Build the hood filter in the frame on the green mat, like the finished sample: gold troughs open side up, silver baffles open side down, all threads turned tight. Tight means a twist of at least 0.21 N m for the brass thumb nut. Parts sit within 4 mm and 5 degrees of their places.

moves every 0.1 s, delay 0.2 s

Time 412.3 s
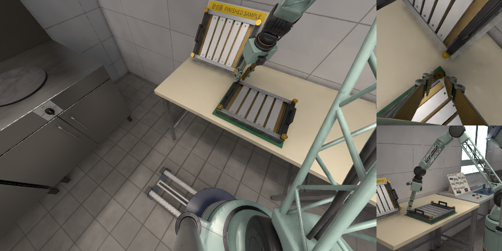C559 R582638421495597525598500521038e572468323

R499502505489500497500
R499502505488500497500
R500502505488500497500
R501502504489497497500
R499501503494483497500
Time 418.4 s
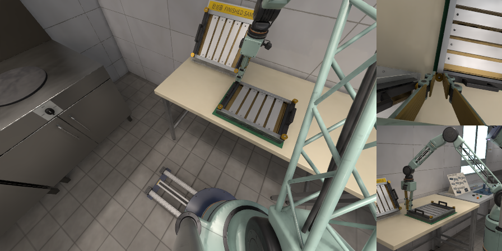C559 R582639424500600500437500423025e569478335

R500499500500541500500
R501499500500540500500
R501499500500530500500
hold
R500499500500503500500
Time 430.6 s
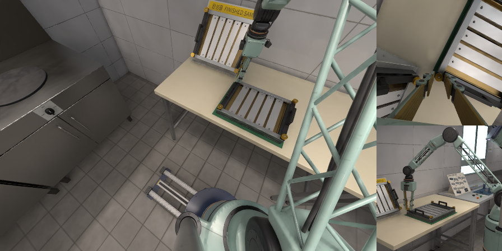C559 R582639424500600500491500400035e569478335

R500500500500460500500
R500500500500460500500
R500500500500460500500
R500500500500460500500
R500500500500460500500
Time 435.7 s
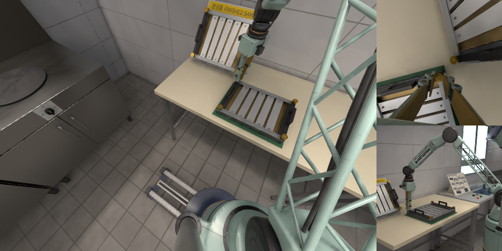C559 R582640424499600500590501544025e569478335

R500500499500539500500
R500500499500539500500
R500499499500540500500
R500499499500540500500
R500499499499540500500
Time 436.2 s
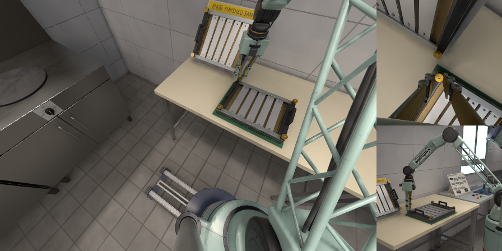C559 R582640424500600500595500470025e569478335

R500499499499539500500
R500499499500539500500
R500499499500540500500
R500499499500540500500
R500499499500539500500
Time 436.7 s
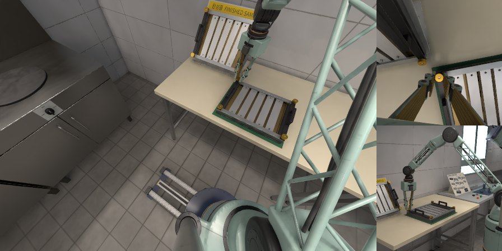C559 R582640424500600500549500413025e569478335

R499499499500539500500
R499499500500540500500
R500499500500540500500
R500499500500539500500
R500499500500539501500
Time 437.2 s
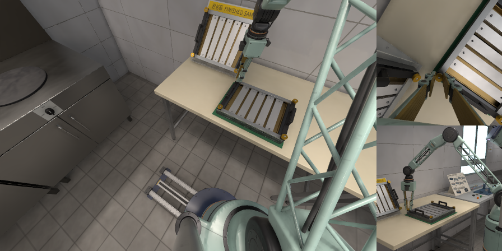C559 R582640424500600500475500403025e569478335

R500499500500540501500
R500499500500540500500
R500499500500540500500
R500499500500539500500
R500499500500536500500
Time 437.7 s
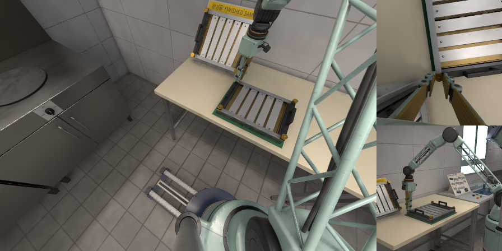C559 R582640424500600500416500446025e569478335

R500499500500521500500
R500499500500507500500
hold
hold
hold
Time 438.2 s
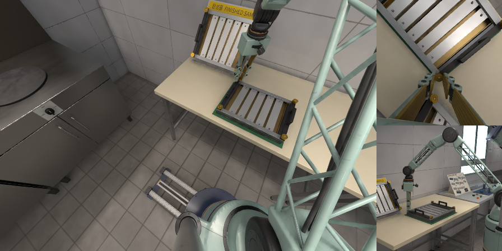C559 R582640424500600500401500485025e569478335

hold
hold
R500498500
hold
hold
R500498500500500500510
R500498500500500500509
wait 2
R500501500500496500500
R500500500500481500500
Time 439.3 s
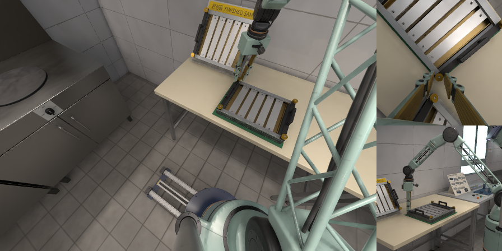C559 R582639424500600500401500485035e569478335

R500500500500467500500
R500500500500461500500
R500500500500460500500
R500500500500460500500
R500500500500460500500
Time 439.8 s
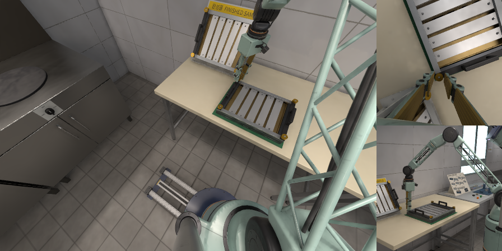C559 R582639424500600500420500440035e569478335

R501500500500461500500
R500500500500461500500
R500500500500460500500
R500500500500460500500
R500500500500461500500
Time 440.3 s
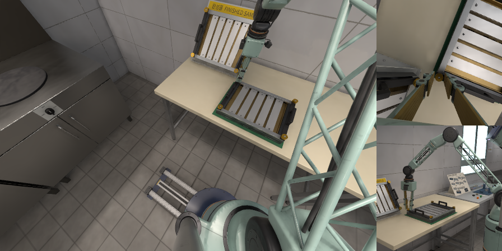C559 R582639424500600500483500401035e569478335

R500500500500461500500
R500500500500460500500
R500500500500460500500
R500500500500461500500
R500500500500461500500
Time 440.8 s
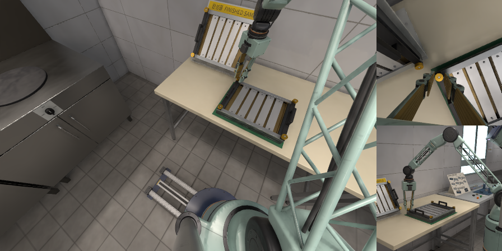C559 R582639424500600500555500417035e569478335

R500500500500460500500
R500500500500460499500
R500500500500461499500
R500500500500461500500
R500500500500460500500
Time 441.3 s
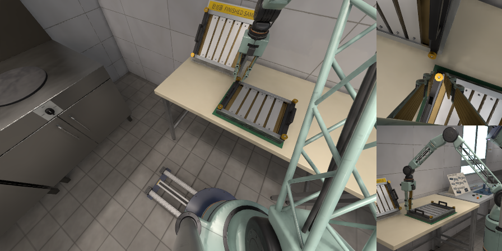C559 R582639424500600500597500477035e569478335

R500500500500460500500
R500500500500461500500
R500500500500461500500
R500500500500460500500
R500500500500460500500
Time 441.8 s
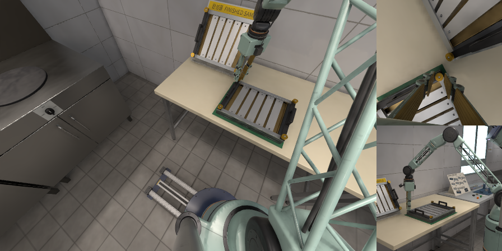C559 R582639424500600500587500550035e569478335

R500500500500461500500
R500500500500461500500
R500500500500461500500
R500500500500460500500
R500500500500460500500
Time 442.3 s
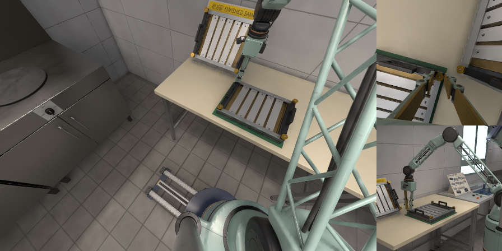C559 R582639424500600500529500596035e569478335

R500500500500461500500
R500500500500461500500
R500500500500460500500
R500500500500460500500
R500500500500461500500
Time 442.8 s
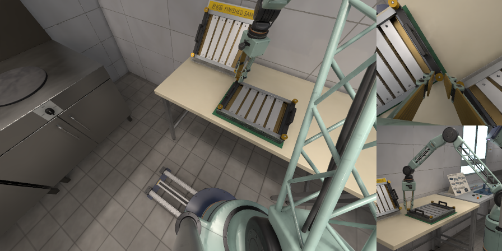C559 R582639424500600500455500589035e569478335

R500500500500473500500
R500500500500489500500
hold
R500500500500500500482
hold
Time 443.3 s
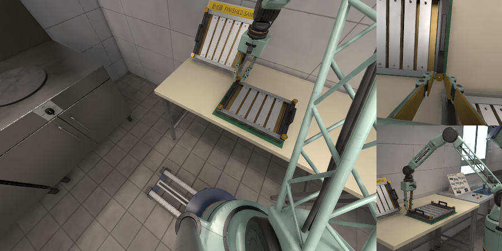C559 R582639424500600500419500559035e569478335

hold
hold
R500500499500501500500
R500500499500513500500
R500500499500528500500
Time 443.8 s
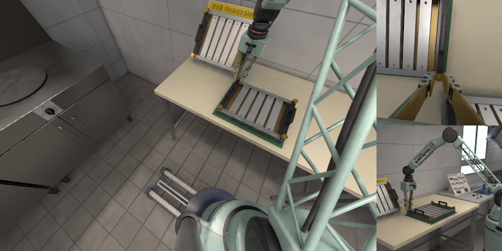C559 R582639424500600500419500559025e569478335

R500500499500538500500
R500500499500540500500
R500500499500540500500
R500500499500540500500
R500499499500541500500
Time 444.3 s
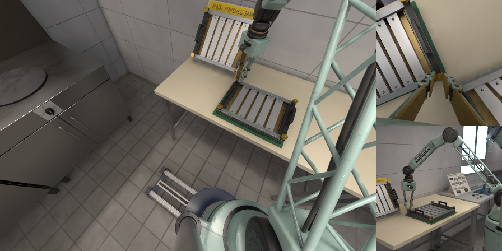C559 R582639424500600500471500596025e569478335

R500499499500541500500
R500499499500540500500
R500499499500540500500
R500499499500540500500
R500499499500540500500
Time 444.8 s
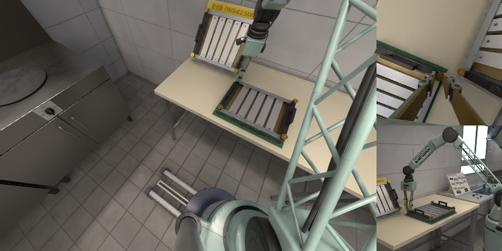C559 R582639424500600500545500589025e569478335

R500499499500540500500
R500499500500541500500
R500499500500541500500
R500499500500540500500
R500499499500539500500
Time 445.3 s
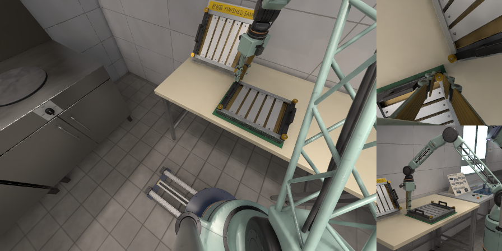C559 R582639424500600500594500534025e569478335

R500499499500540500500
R500499500500540500500
R500499500500539500500
R500499500500539500500
R501499500500540500500
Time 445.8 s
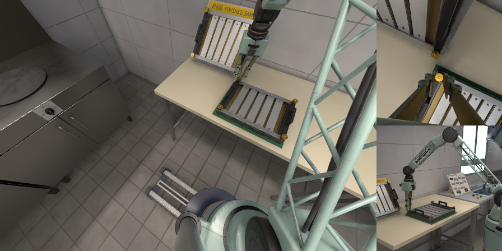C559 R582639424500600500592500460025e569478335

R501499500500540500500
R500499500500540500500
R500499500500540500500
R500499500500539500500
R501499499500539500500
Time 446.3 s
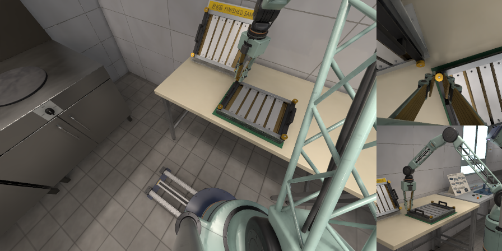C559 R582639424500600500539500408025e569478335

R501499499500540500500
R500499499500540500500
R500499500500539500500
R500499500500539500500
R501499499500534500500
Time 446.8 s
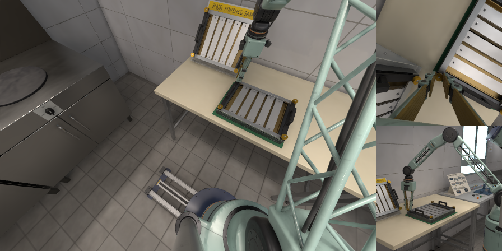C559 R582640424500600500466500406025e569478335

R501499499500523500500
R501499499500516500500
R500499499500513500500
R500499499500513500500
R500499499500513500500
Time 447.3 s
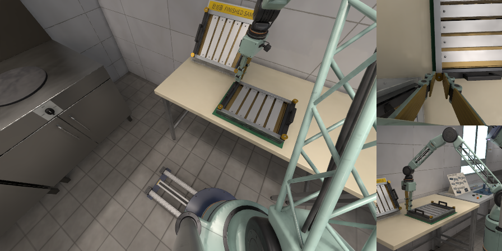C559 R582640424500600500429500430025e569478335

R501499499500513500500
R501499499500514500500
R500499499500522500500
R500499499500532500500
R500499499500533500500
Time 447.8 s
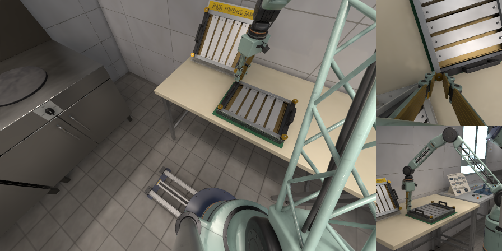C559 R582640424500600500411500455025e569478335

R501499499500520500500
hold
hold
R500500500500500500500
hold
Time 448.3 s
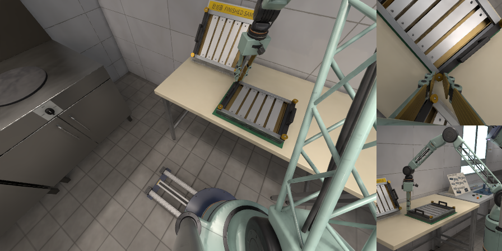C559 R582640424500600500401500486025e569478335

hold
hold
hold
R500500500500500500510
R500500500500500500509
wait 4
R500500500500495500500
R501500500500488500500
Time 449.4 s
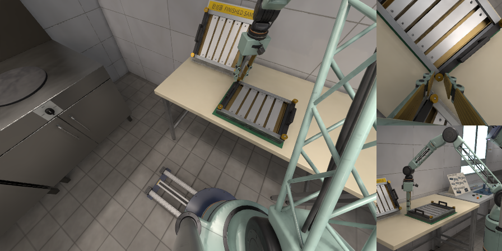C559 R582640424500600500401500486035e569478335

R501501499500478500500
R500501499500468500500
R500500500500462500500
R500499501500460500500
R500500500500460500500
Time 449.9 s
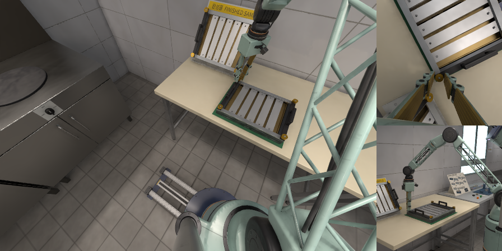C559 R582640424500600500414500449035e569478335

R500500500500460500500
R500500500500460500500
R500500500500460500500
R500500500500461500500
R500500500500461500500
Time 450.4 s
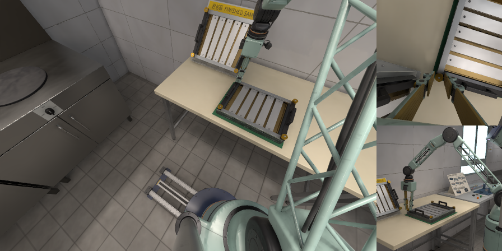C559 R582640424500600500474500404035e569478335

R500500500500460500500
R500500500500460500500
R500500500500461500500
R500500500500461500500
R500500500500460500500
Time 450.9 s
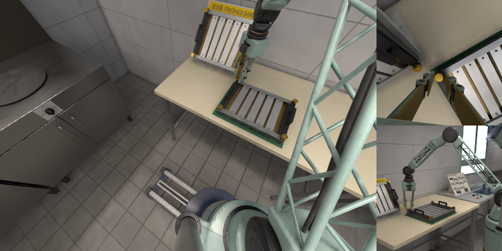C559 R582640424500600500547500412035e569478335

R500500500500460500500
R500500500500460500500
R500500500500460500500
R500500500500461500500
R500500500500461500500
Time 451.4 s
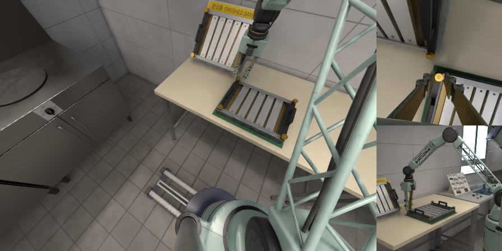C559 R582640424500600500595500468035e569478335

R500500500500460500500
R500500500500460500500
R500500500500461500500
R500500500500461500500
R500500500500460500500
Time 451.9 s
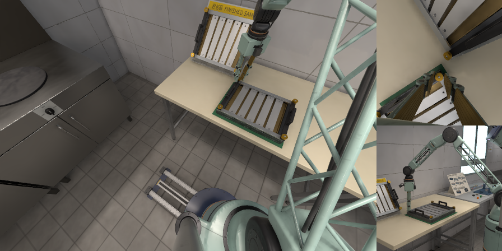C559 R582640424500600500591500542035e569478335

R500500500500469500500
R500500500500486500500
R500500500500497500500
hold
R500500500500500500482
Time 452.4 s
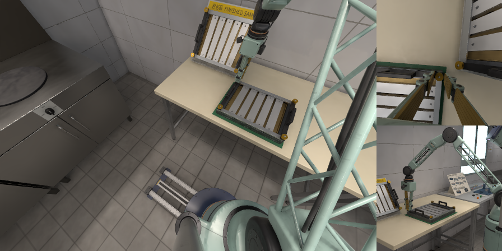C559 R582640424500600500559500581035e569478335

hold
hold
hold
hold
hold
R500500500500510500500
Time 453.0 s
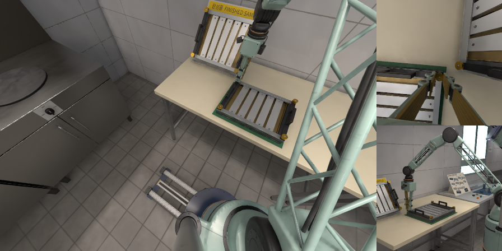C559 R582640424500600500559500581025e569479336

R500500500500526500500
R500500500500536500500
R500500500500539500500
R500500500500540500500
R500500500500540500500
